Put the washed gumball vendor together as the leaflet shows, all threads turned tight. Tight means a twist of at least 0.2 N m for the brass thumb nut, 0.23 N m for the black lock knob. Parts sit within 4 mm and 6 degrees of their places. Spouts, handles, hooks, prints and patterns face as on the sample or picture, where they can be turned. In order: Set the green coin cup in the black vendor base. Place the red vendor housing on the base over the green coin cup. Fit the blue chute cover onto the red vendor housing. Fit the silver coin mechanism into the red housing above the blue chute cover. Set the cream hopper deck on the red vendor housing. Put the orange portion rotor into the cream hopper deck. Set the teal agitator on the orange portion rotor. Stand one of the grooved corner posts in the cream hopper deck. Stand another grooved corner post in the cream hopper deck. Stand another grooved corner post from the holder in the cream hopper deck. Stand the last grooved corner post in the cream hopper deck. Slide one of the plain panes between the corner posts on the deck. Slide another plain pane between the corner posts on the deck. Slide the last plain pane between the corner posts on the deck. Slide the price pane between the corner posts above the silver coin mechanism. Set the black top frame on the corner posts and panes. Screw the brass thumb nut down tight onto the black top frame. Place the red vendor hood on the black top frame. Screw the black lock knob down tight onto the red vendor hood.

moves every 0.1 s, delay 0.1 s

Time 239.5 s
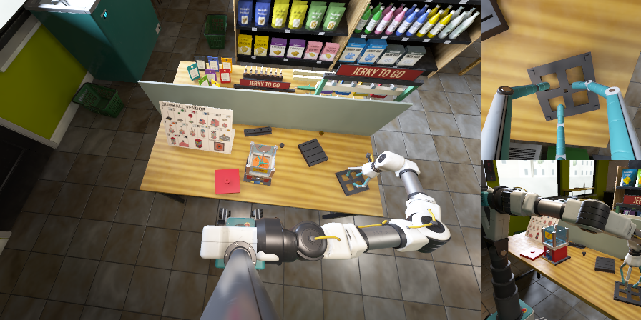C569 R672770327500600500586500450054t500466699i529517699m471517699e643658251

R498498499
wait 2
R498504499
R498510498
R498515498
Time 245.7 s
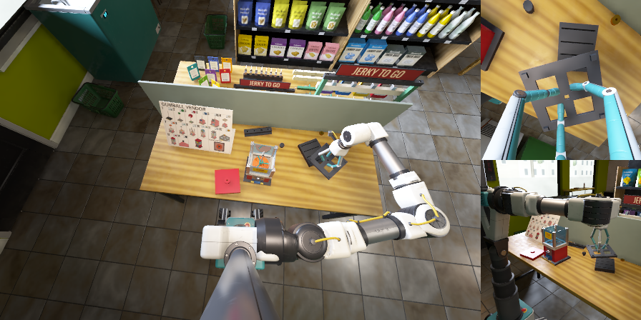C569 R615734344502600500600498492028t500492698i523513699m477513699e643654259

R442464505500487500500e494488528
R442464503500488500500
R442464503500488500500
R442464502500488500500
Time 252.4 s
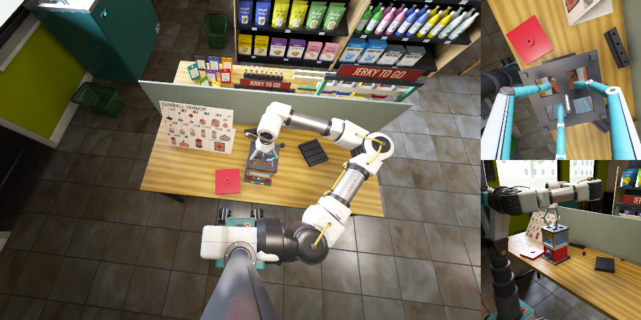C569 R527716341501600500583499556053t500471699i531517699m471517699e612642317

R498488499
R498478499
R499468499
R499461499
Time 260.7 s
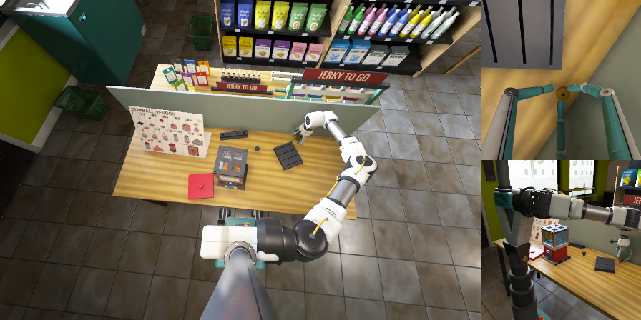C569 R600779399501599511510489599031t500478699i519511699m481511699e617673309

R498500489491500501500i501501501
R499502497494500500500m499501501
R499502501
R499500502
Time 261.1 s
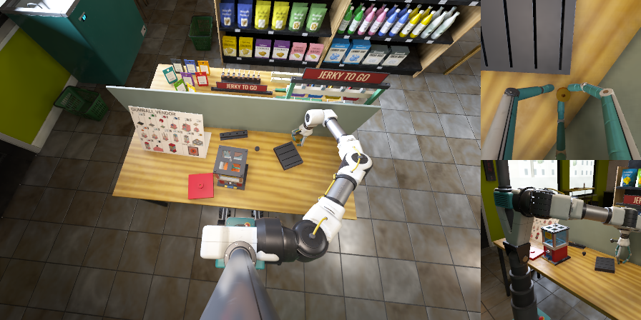C569 R599779395500600500510500599034t500477700i520512700m480512700e614673312

hold
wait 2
R499498501500501500500
R499498503500502500500i500501500
hold
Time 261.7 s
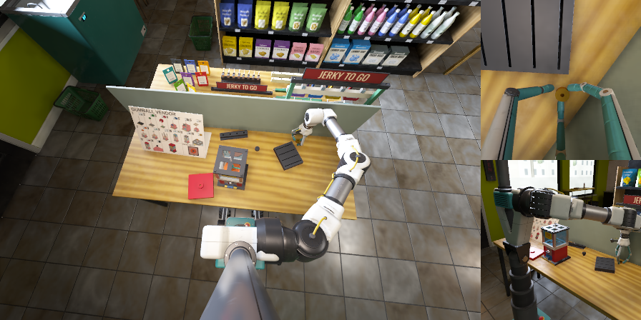C569 R599779396500600500511500599033t500477700i520511700m480511700e613674313

hold
hold
R500498499t500503500i497498500m503498500
Rt500506500i496497500m505497500
Ri496497500
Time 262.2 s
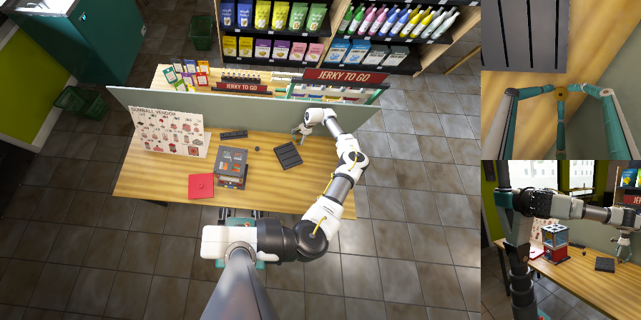C569 R599779396500600499512501599033t500477700i520512700m480512700e612674314

Rt500501500i495497500m501499500
Rt500505498i493496497m507496497
Rt500511496i487493495m514492495
R499497499t500513496i486492494m517491494
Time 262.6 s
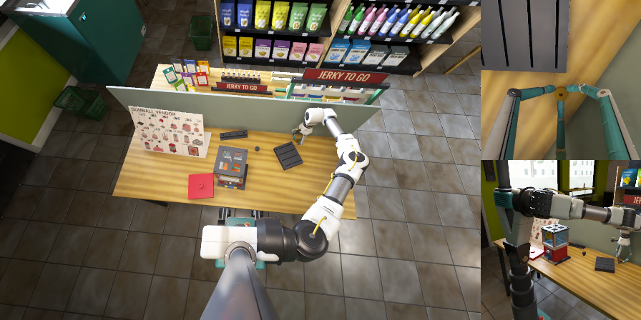C569 R600779396500600500512500599026t500480700i516509700m482510700e612674314

R499488499t500510497i488494496m514492495
R499477499
R499460499m513491495
R498448498
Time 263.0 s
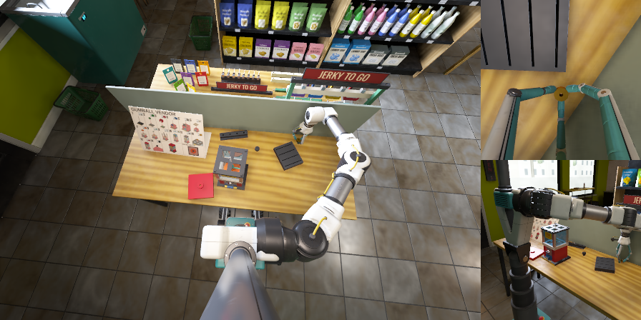C569 R600776396500600500512500599025t500482699i516509699m483510700e613672313

R498439499
R499436498
R498435498
R496437497t500510497i486493495m515491494
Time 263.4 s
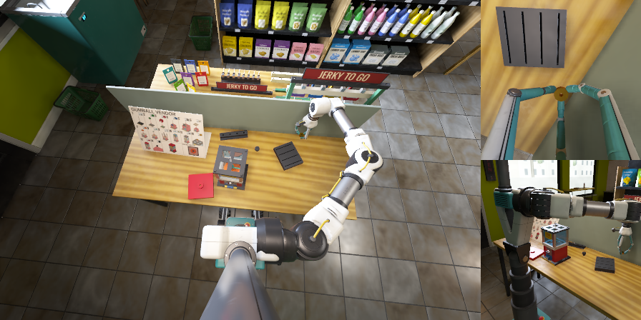C569 R599756396500600500512500599025t500482699i516509699m483510700e618663311

R486446492500497500500t500512496i484492494m517490493
R475457486500494500500t500513496i483491494m519489493
R461467478499490500500
R452473473499488500500m518488493e504487495
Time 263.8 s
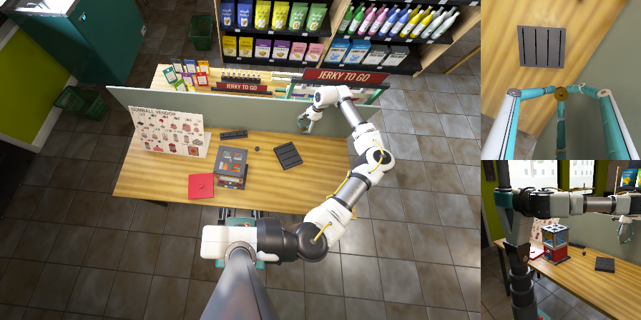C569 R595737394500600500509500600024t500482699i516509699m483510699e620655308

R447476471499487500500i482491493
R446477470500487500500
R446478469499487500500
R446478470499487500500
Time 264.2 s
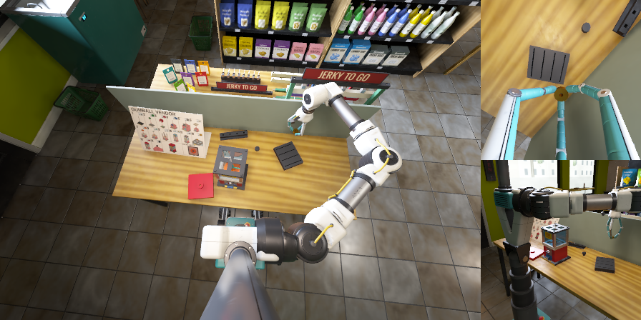C569 R580729386500600500495500600024t500482699i516509699m483510699e621650307

R446478469499487500500
R445477470500487501500
R445477470500487501500
R446477470500487500500i483492494m518489493e486488513
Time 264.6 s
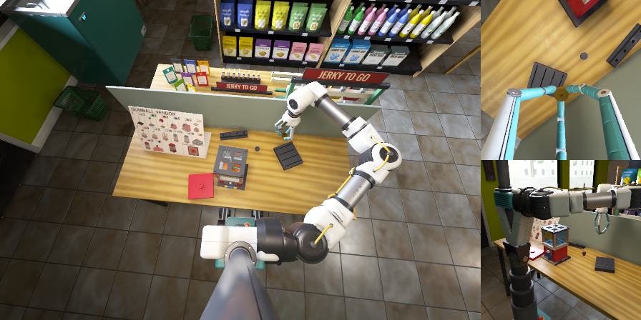C569 R558720374501600500477500597024t500482699i515509699m483510699e619647310

R446478470499487500500e483487515
R446477470499487500500
R446478469499487500500
R446477470500487500500
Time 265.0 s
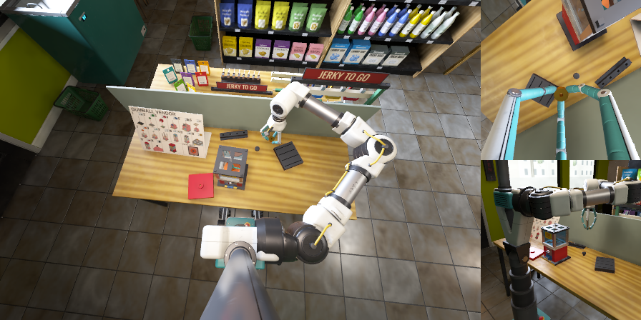C569 R542713366501600500463500593024t500482699i515509699m483510699e613643316

R446477470500487501500
R446477469500487501500
R446477470500487500500e466485519
R446478469499487500500e462484519
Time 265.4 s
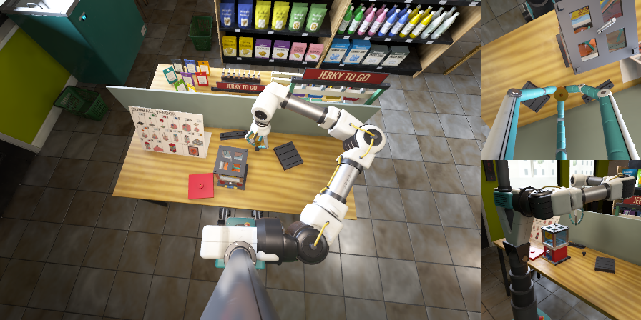C569 R522706355500600500449500586024t500482699i515509699m483510699e602639323

R445479470499487500500e460484518
R446480470500487501500
R451486472500488501500
R459494476500490500500
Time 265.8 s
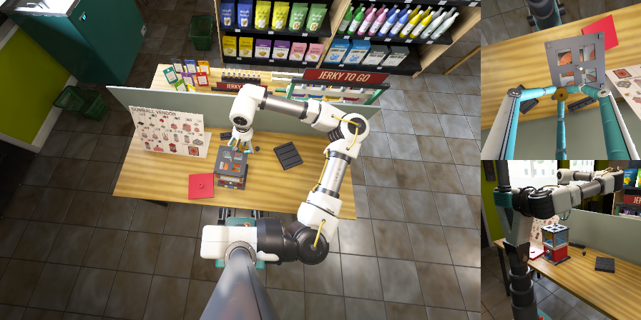C569 R501697343500600500434500575024t500482699i515509699m483510699e587632331

R471502483500493500500
R483507490500496500500
R492507495500498501500
Ri482493494m519489493
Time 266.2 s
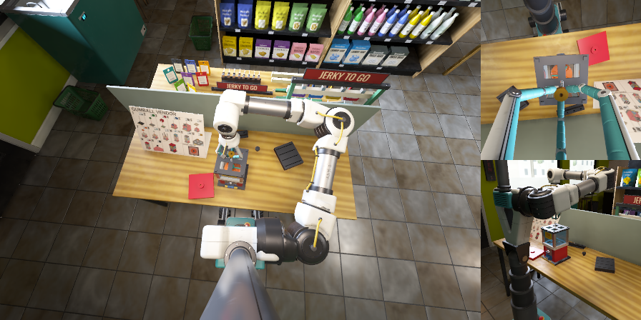C569 R490697337501600500426500568024t500482699i515509699m483510699e578631334

hold
hold
R499501498
R499502497
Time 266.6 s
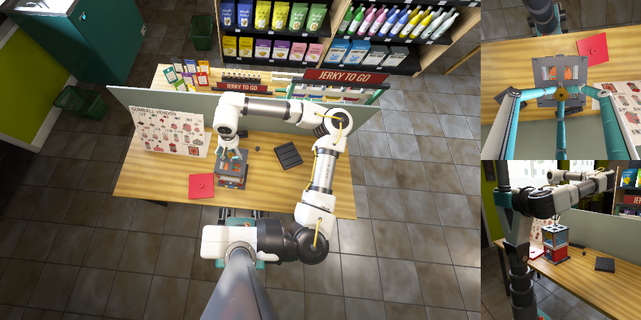C569 R489698337500600500426500567024t500483699i515510699m483510700e577632335

R499505497
R499507498
R499508498
R499507499
